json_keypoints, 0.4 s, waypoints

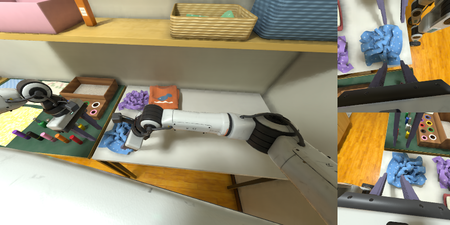R 302 253 884, -5 56 -83, 100 9 1, 48. L 302 413 885, 2 -20 -98, -99 -14 1, 48. Base. Head 14 52. Camera 143 18 1361, 60 15 -79, 24 -97 0
{"right": {"points": [307.0, 186.1, 983.7, 267.7, 250.1, 884.2, 335.4, 256.1, 884.5]}, "left": {"points": [299.0, 437.5, 1002.2, 268.2, 408.4, 884.9, 335.3, 417.8, 884.5]}, "base": [0.0, 0.0, 0.000], "head": [0.245, 0.906]}

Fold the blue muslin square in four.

{"right": {"points": [318.7, 187.3, 948.5, 281.6, 250.2, 848.9, 339.2, 257.8, 849.2]}, "left": {"points": [291.8, 439.7, 964.9, 264.6, 411.2, 847.5, 324.7, 419.6, 847.2]}, "base": [0.1, 0.1, 0.000]}
